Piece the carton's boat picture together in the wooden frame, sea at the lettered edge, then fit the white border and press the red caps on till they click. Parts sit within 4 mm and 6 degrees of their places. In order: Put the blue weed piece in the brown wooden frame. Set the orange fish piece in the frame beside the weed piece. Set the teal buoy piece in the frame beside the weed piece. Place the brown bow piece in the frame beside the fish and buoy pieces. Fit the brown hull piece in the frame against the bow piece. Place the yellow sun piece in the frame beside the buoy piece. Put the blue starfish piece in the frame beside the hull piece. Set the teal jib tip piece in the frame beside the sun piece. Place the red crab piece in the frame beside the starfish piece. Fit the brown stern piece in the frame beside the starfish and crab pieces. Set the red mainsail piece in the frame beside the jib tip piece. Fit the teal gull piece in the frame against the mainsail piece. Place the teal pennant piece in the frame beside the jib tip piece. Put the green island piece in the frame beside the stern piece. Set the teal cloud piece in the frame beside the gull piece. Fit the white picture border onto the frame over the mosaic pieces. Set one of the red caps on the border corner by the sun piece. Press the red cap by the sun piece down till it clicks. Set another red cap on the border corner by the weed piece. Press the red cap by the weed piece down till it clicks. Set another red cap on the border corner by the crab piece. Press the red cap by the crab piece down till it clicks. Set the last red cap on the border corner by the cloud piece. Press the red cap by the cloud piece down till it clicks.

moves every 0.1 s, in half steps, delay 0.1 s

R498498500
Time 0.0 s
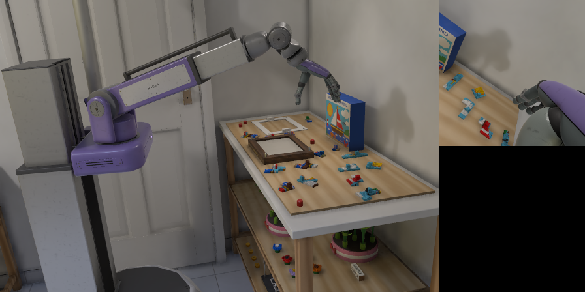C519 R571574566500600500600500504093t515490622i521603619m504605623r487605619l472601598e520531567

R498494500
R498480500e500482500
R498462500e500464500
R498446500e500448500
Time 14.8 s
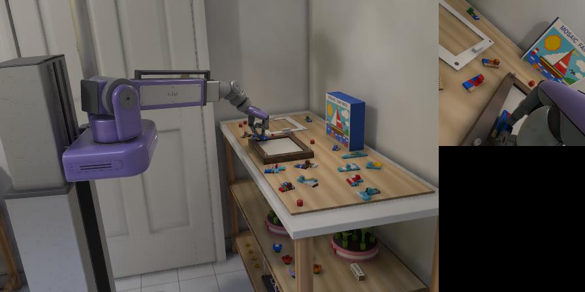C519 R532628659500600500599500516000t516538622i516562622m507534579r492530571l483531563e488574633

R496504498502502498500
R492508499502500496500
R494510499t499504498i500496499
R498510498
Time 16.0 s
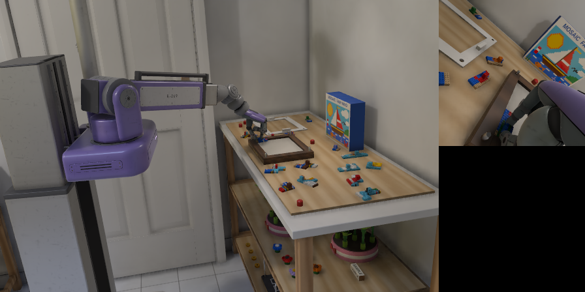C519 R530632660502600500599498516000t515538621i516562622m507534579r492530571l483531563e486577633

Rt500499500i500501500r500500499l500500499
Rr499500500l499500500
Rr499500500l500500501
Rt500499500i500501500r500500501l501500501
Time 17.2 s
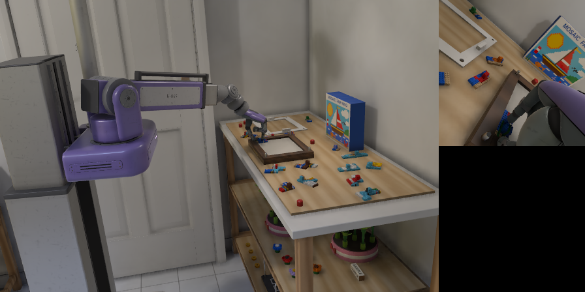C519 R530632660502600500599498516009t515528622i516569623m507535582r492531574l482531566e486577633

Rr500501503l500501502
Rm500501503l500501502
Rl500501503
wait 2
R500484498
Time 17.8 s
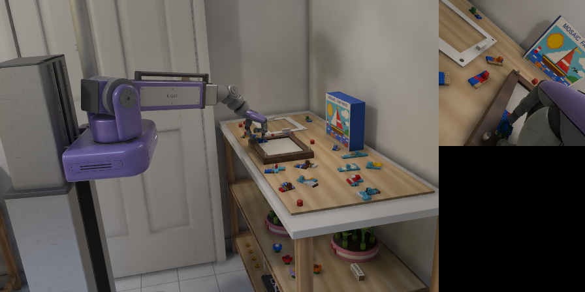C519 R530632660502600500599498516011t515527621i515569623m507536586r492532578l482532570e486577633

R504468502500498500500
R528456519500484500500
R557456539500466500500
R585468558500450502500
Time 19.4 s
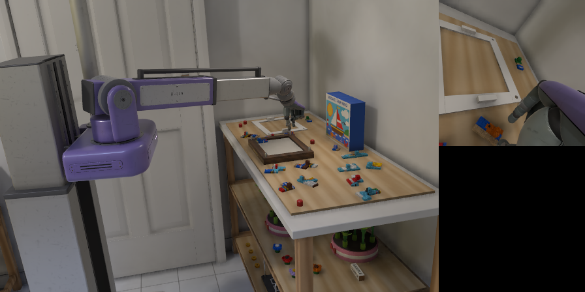C519 R570630687500600500557500582011t515527621i515569623m507536586r492532578l482532570e537576646

R496514500t500502501i500497500
R496528500t500504501i500496500
R496530500i501495499
R498520498t500505500i500495500
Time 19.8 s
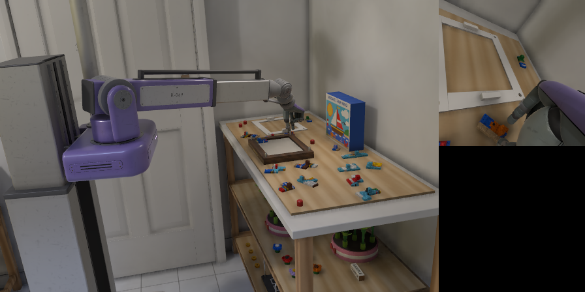C519 R569634687500600500557500582007t515529622i515566623m507536586r492532578l482532570e537579647

R498512498t500505500i500498500
Rt500505500i500501500
R500500498t500505500i500498500
Rt500505499i501496499
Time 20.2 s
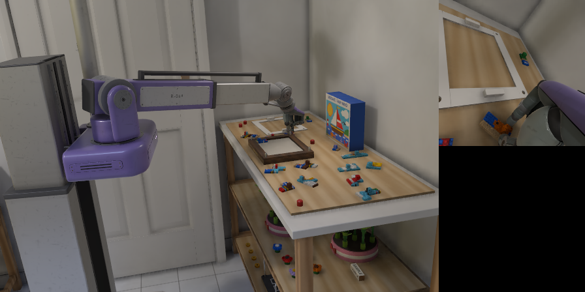C519 R569637687500600500557500582000t515535622i516564622m507536586r492532578l482532570e537582647

Rt500505499i501495499
Rt500501499i500499500
Rt501504498i500497499m500499498r500499497l501500498
Rm500498496r500499496l501499497
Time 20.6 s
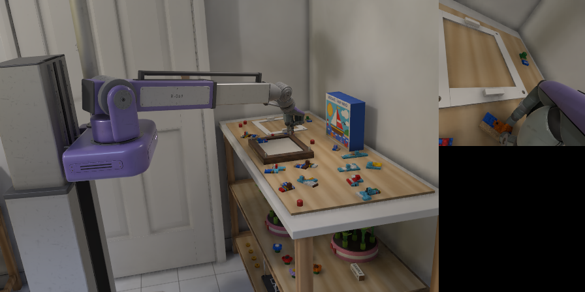C519 R569637687500600500557500582000t515537622i516562622m507536586r492532578l482532570e537582647

Rm500498496r500499496l501499496
Rm500498496r500499496l501500497
Rm500499496r500499496l501500497
Rr500499496
hold
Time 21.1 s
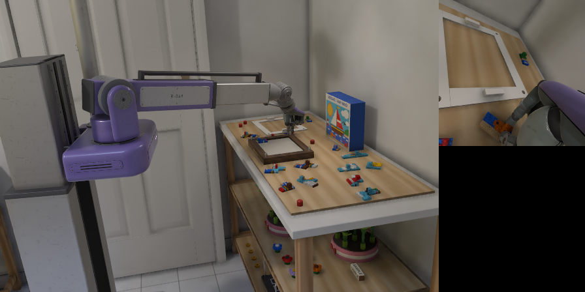C519 R569637687500600500557500582000t515538621i516561622m507534580r492530572l483531564e537582647

R498490498
R498478498
R491458491500504500500
R480436478500512500500
R458432454500526500500
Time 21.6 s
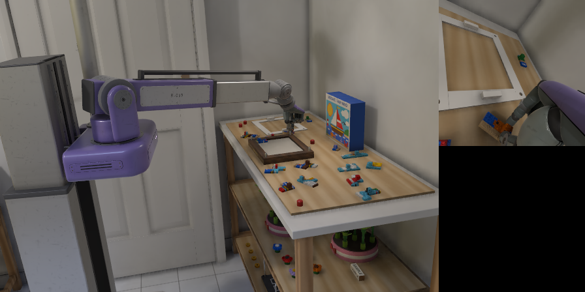C519 R568632686500600500559500581000t515538621i516561622m507534579r492530571l483531564e534576645

R436448428500538500500
R420472410500548500500
R415488404500554500500
R413496403500554500500
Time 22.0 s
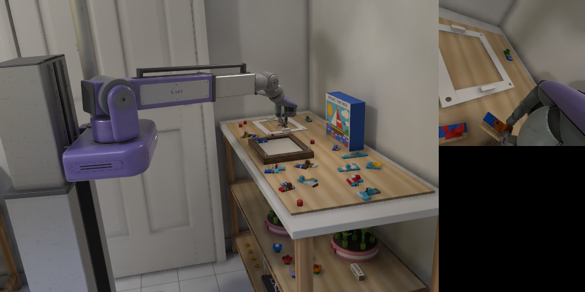C519 R558623674500600500575500566000t515538621i516561622m507534579r492530571l483531564e520570637

R413500401500554500500
R418506406498552500500
R427516417498546500500
R443526438498534500500
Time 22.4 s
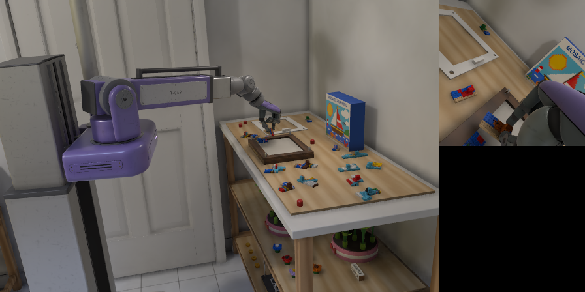C519 R540623654500600501595500531000t515538621i516561622m507534579r492530571l483531564e493570624

R465530463498520500500
R485524485
R497514494
hold
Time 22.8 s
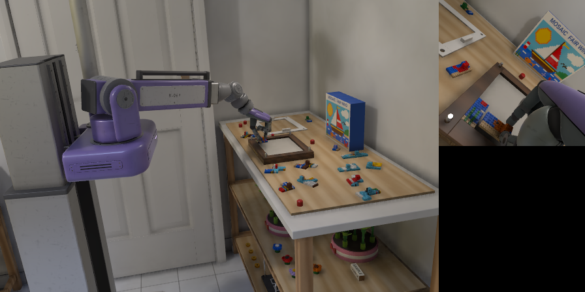C519 R533629647501600500598499519000t515538621i516561622m507534579r492530571l483531564e488574621

hold
hold
R502502498504500502500
R502506496506500503500
R502510496
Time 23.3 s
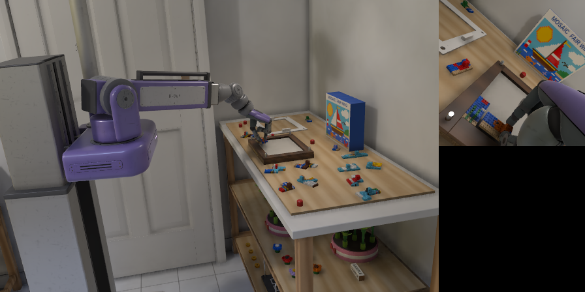C519 R534629647500600500598500519000t515538621i516561622m507534579r492530571l483531564e489574621

R500510498
R500512500
R498510500
R496504502
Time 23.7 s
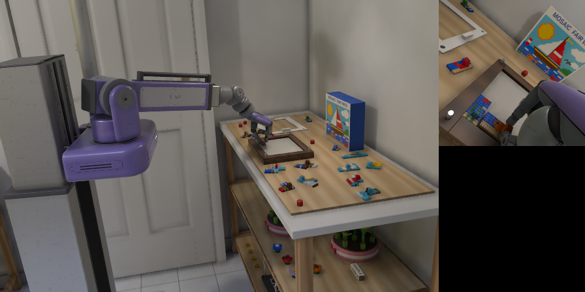C519 R534632647499600502598500519000t515538621i516561622m507534579r492530571l483531564e489577621

R492500503
hold
Rt500502500m500500499r500500498l501500500
hold
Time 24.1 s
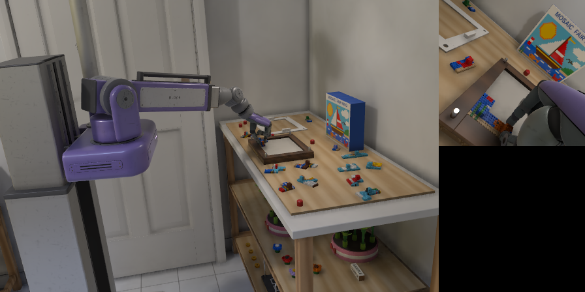C519 R533632648499600502598500519000t515538621i516562622m507534579r492530571l483531564e489577621

hold
Rt500501500i500498500r500500499
Rt500500499i500501500m500500501r500500501l500500501
Rt500499500
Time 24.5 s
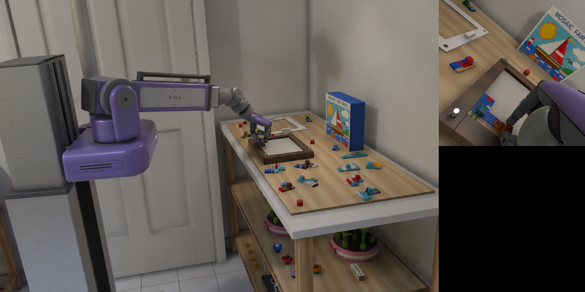C519 R533632648499600502598500519000t515538622i516562622m507534579r492530571l483531563e489577621

Rt500499500
Rt500498500i500501500
Rr500500499
Rt500496500i500503500
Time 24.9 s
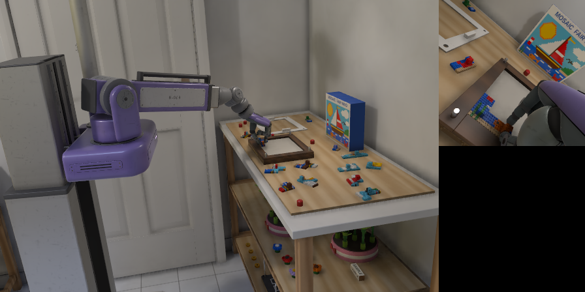C519 R533632648499600502598500519000t515536621i516564622m507534580r492530572l482531564e489577621

Rt500497500i500502500
Ri500501500
Ri500498500
hold
Ri500497500
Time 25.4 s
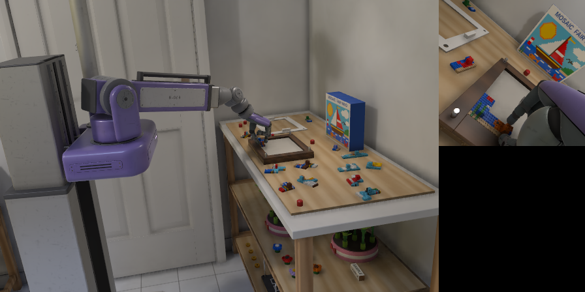C519 R533632648499600502598500519001t515534621i516564622m507534580r492530572l482531564e489577621

R500496498i500497500
hold
hold
Ri500498499
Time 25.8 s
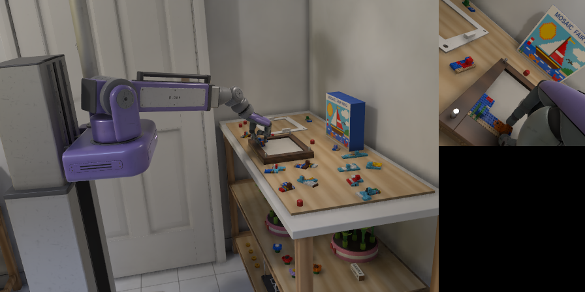C519 R533632648499600502598500519000t515534621i516562622m507534580r492530572l482531564e489577621

hold
hold
hold
hold
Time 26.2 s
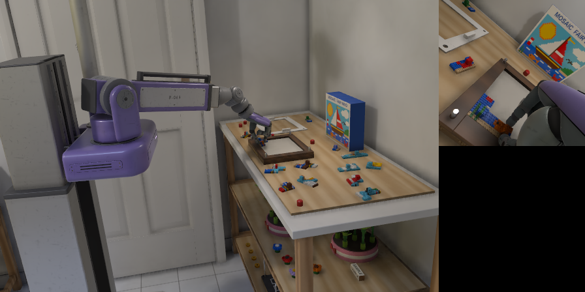C519 R533632648499600502598500519000t515533621i516561621m507534580r492530572l482531564e489577621

Ri500499500
hold
hold
Rt500501500
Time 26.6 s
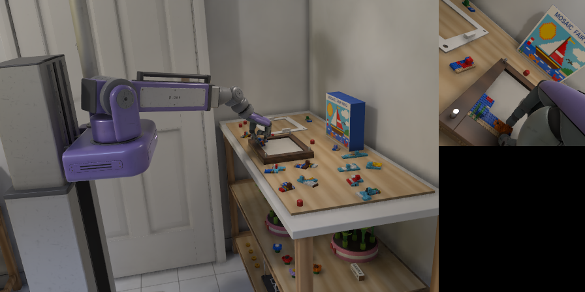C519 R533632648499600502598500519000t515533621i516561622m507534580r492530572l482531564e489577621

Rt500496501i499504501m500500502r500500501l500500502
Rt500492500i499508501m500501503r499501503
Rt500491500i499509501m500501503l500500504
Rt500494500m500501503r499501503
Rm500501503r500501503l500501502
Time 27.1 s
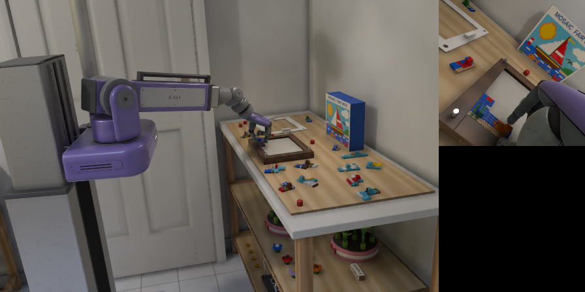C519 R533632648499600502598500519011t515526621i515569623m507535583r491531575l482531567e489577621

Rm499501503l501501502
Rr500500502l500501502
Rl500501502
Rl500501502
Rm500500501
hold
R498490500
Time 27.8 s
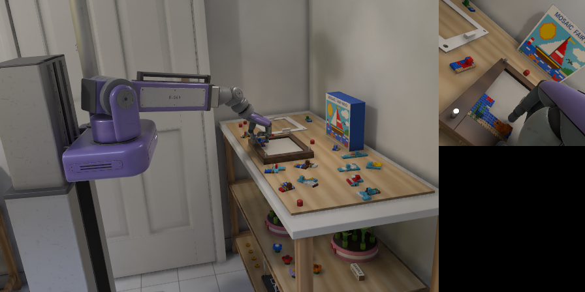C519 R533632648499600502598500519014t515524622i515571623m506536587r491531579l482532570e489577621

R498476498
R506462482500488500500
R516456453500468500500
R531460427500448500500
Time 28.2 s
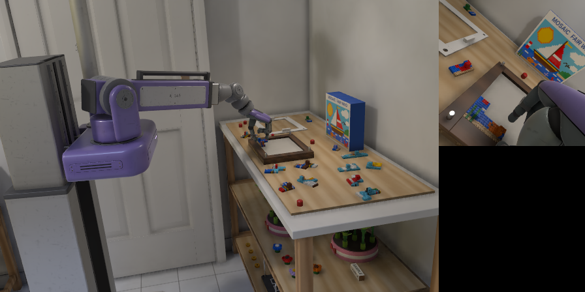C519 R534626645499600502596500528014t515524622i515571623m506536587r491531579l482532570e490572616

R543476410500436500500
R546488396500430500500
R535496383498426498500
R516498373498426498500
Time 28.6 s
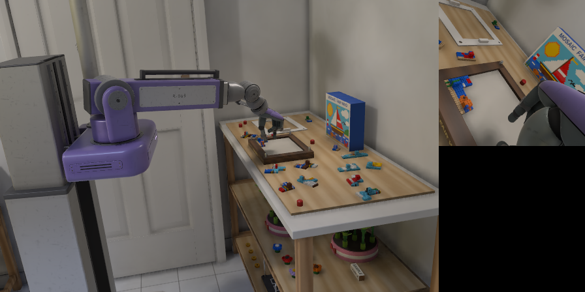C519 R542623625498600501574501567014t515524622i515571623m506536587r491531579l482532570e502569593

R496500369500426498500
R488508374500428498500
R487520384500432498500
R490530411498446500500
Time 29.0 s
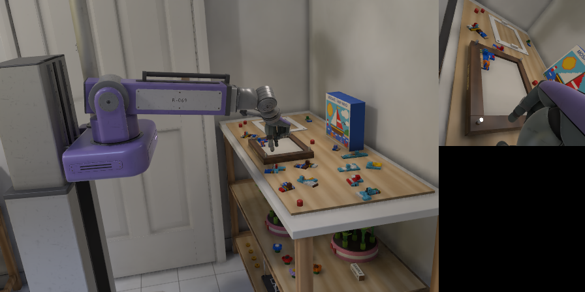C519 R541624603500600501540499592014t515524622i515571623m506536587r491531579l482532570e508570574

R495534447498466500500
R498530478498484502500
hold
hold
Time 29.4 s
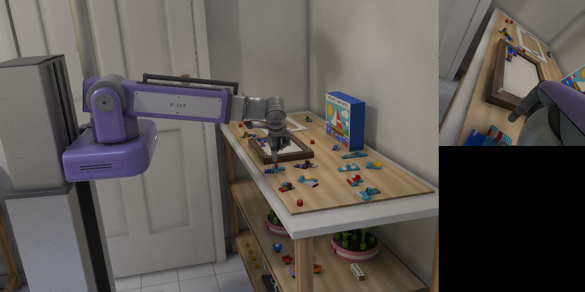C519 R540630594500600501520499598014t515524622i515571623m506536587r491531579l482532570e514575563

hold
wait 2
R498516498t500503500i500497500
R498530496t500505500i500496500
R498534496i500495499
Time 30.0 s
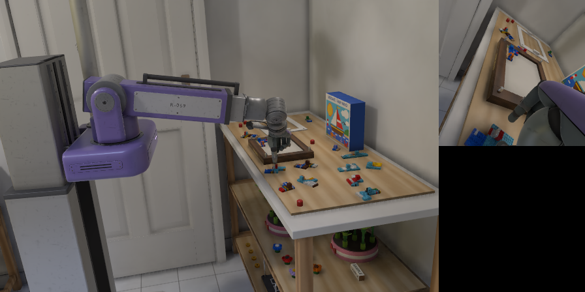C519 R540632594499600500520500598012t515525622i515569623m506536587r491531579l482532570e514577563

R500522498t500504500i500494499
R500512500t500504500i500497499
R500504500t500504500i500501500
Rt500504500
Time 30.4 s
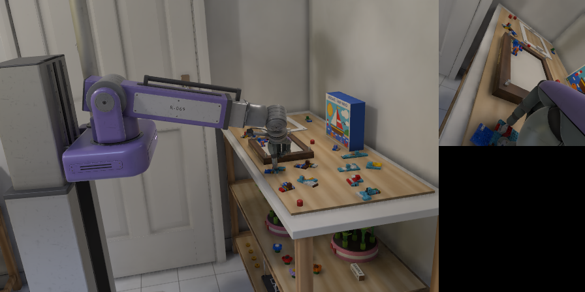C519 R540636593499600500520500598004t515531622i516563622m506536587r491531579l482532570e514580563

Rt500504500
Rt500504500
Rt500504500
Rt500503500
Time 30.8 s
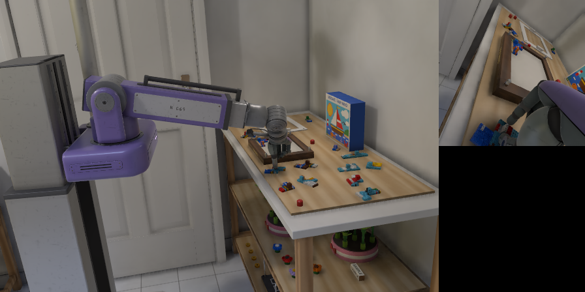C519 R540636593499600500520500598000t515536622i516565622m506536587r491531579l482532570e514580563

Rt500504500i500505501
R498500498i500506501
Rt500504500
Rt500504500
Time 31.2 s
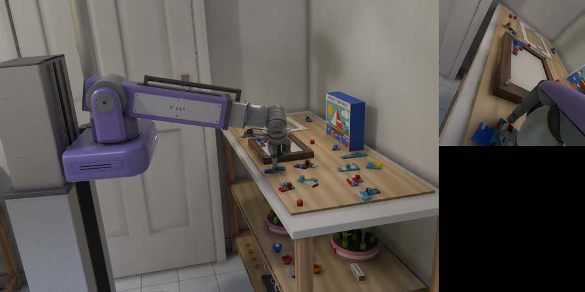C519 R540637593499600500520500598000t515539622i516570623m506536587r491531579l482532570e514580563

Rt500504500
Rt500501499i500495499
Rt500505498i500491499m500499497r500500497l501500498
Rm501498496r500499496l501499497
Rm501498496r500499496l501499496
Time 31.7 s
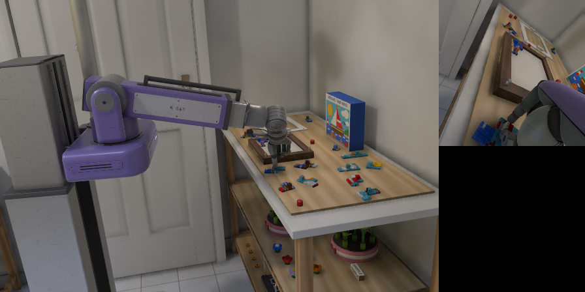C519 R540637593499600500520500598000t515540622i516566623m506536587r491531578l482532570e514580563

Rm500498496r500499496l501499497
Rt500505498m500498496r500499496l501500497
Rt500506498m500498496r500499496
Ri500497499m500498496
hold
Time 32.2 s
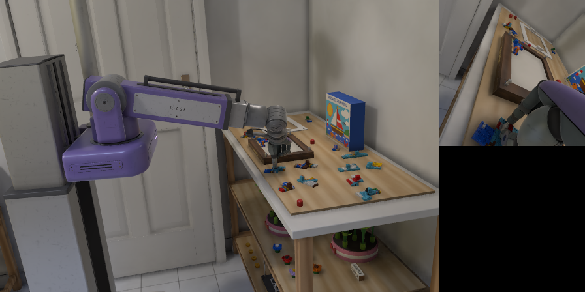C519 R540637593499600500520500598000t515541622i515565623m506535583r492529572l483531564e514580563

Rm500498496r500500498
R500488498
R500476500
R501454514500498500500
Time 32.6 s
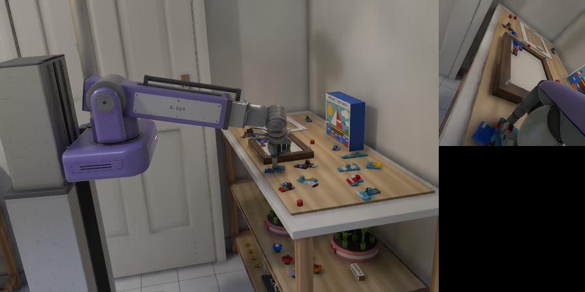C519 R540635593499600500520500598000t516541622i515565622m506534581r492530571l483531563e514579563

R501434534500494500500
R502436566500490498500
R503454599500484498500
R505478621500480500500
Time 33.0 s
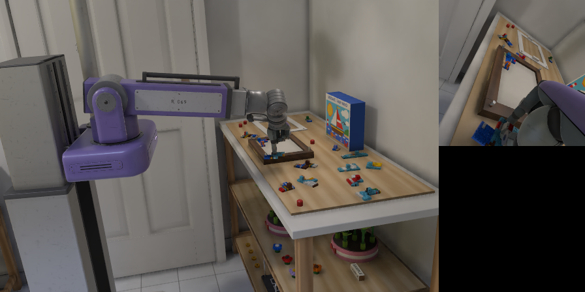C519 R541624605500600500514500599000t516541622i515565622m506534581r492530571l483531563e516570573

R506490627502478500500
R506498627502478500500
R506500629502478500500
R506500629502480500500
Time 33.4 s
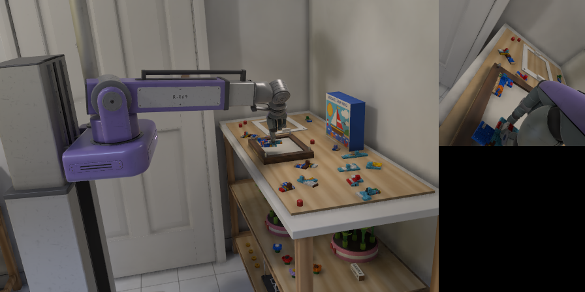C519 R543623631500600499499501600000t516541622i515565622m506534581r492530571l483531563e523569594

R506500629502480500500
R505508621502480500500
R506518605502482500500
R503526575502488500500
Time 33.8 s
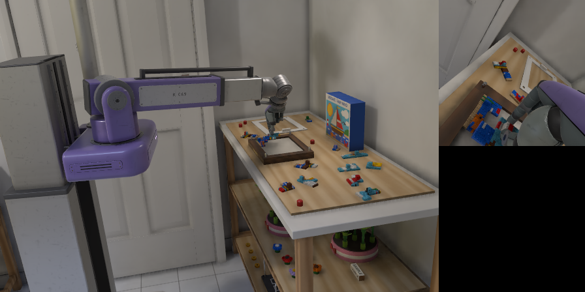C519 R544625655500600499485501599000t516541622i515565622m506534581r492530571l483531563e530571616

R502528540502494500500
R499520512
hold
R498500498502500498500
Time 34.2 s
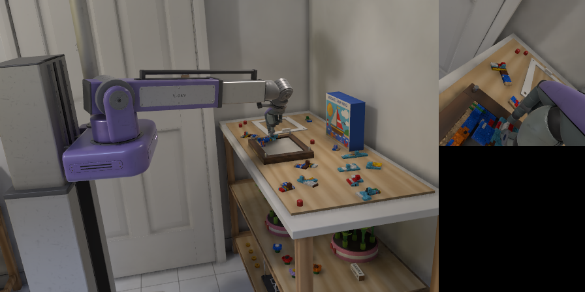C519 R544629660499600499482501598000t516541622i515565622m506534581r492530571l483531563e532575621

hold
hold
R500502498496500500500
R500506498494500497500
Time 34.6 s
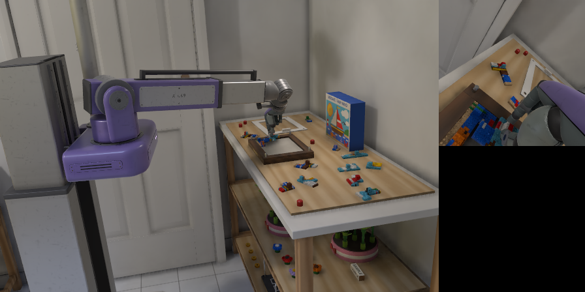C519 R544629660500600500482500598000t516541622i515565622m506534581r492530571l483531563e531575621

R500508500
R500508500
R498510498
R498508498
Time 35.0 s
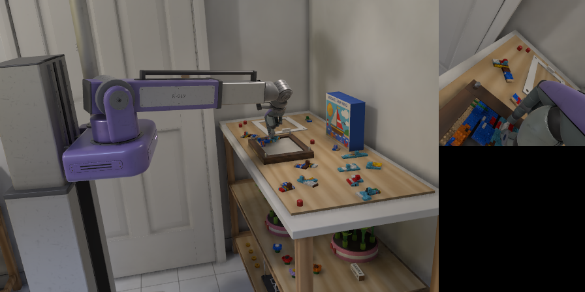C519 R545631660501600497482503598000t516541622i515565622m506534581r492530571l483531563e531576622

R494504499
R492500503
hold
R496498500
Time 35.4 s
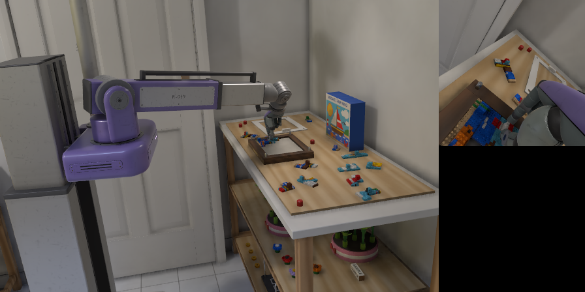C519 R544632661501600497482503598000t515541622i515565622m506534581r492530571l483531563e530577622

hold
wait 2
Rt500504498m500499498
Rt500501499i500499500m500500499r500500499
Rt500499500i500501500m500500501r500500501
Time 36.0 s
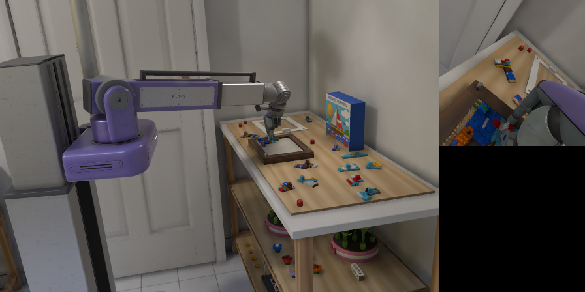C519 R543632661501600497482503598000t516541622i515565622m506534580r492530571l483531563e530577622

Rm500500501r499500500
Rt500499500i500501500r500500499
Rt500499500i500502500m500500499r500500499
Rt500497500i500504500
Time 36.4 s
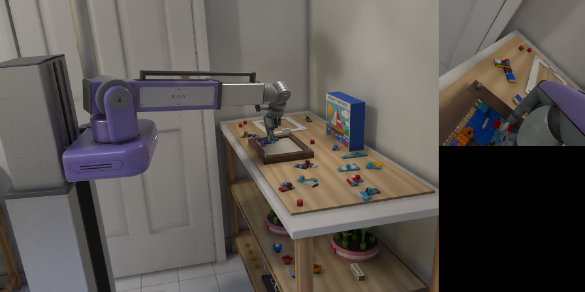C519 R543632661501600497482503598000t516539622i516566622m506535581r492530572l483531564e530577622

Rt500494500i500506500m500500501r500500501l500500502
Rt500491500i500506501m500501503r500501503
Rt500490500l500500502
Ri499502500m500501503r500501503l500501502
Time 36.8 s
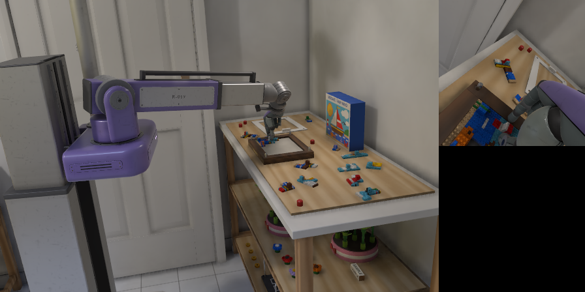C519 R543632661501600497482503598007t515532622i516572623m506535583r492530574l483531565e530577622

Ri499500500r499501503l500501502
Ri500499500m500501502l500501505
Ri500498500m500500502
Ri500497500m500500502r500500501l500501502
Ri500497500m500500501l500501501
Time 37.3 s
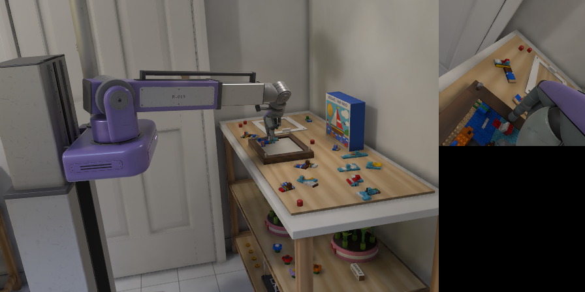C519 R543632661501600497482503598013t515526622i515572623m506536586r491531578l482532569e530577622

hold
Rl500500501
hold
R498496500
R498490500
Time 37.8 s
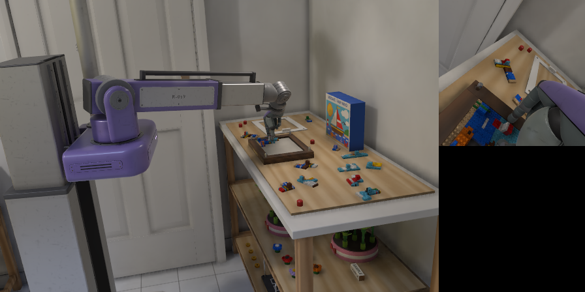C519 R543632661501600497482503598011t515526622i515569623m506536587r491531579l482532570e530577622

R498478498
R506464482500506500500
R516452457500516500500
R529456426500528500500
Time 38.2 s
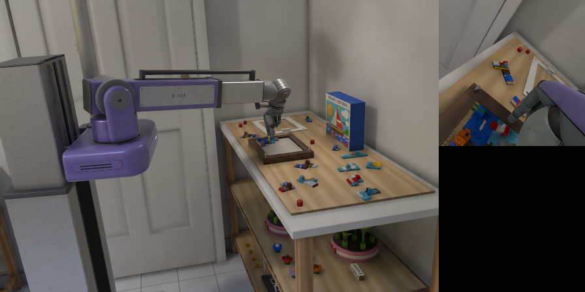C519 R544627659501600497485503599011t515526622i515569623m506536587r491531579l482532570e530572619

R537472401502536500500
R545488386502542500500
R547496380502544500500
R550498378500546500500
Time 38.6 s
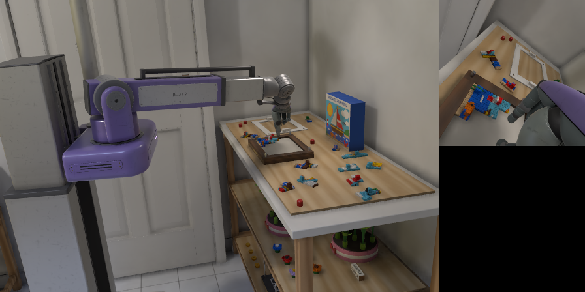C519 R552623640500600498510502600011t515526622i515569623m506536587r491531579l482532570e530569600

R550498378500546500500
R549500380500546500500
R548502378500546498500
R545510386500544498500
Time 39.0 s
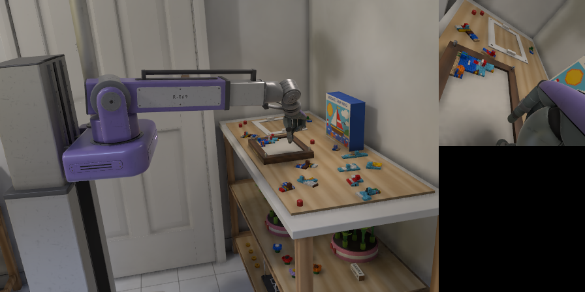C519 R561623616499600499540501592011t515526622i515569623m506536587r491531579l482532570e530570581

R540522397500538498500
R531532425500528498500
R516534457500516500500
R506526482498506500500
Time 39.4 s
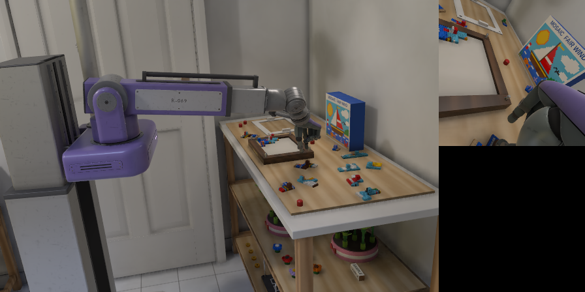C519 R568627599500600501560500580011t515526622i515569623m506536587r491531579l482532570e530574570

R501512494
hold
hold
R498514500t500501500i500497500
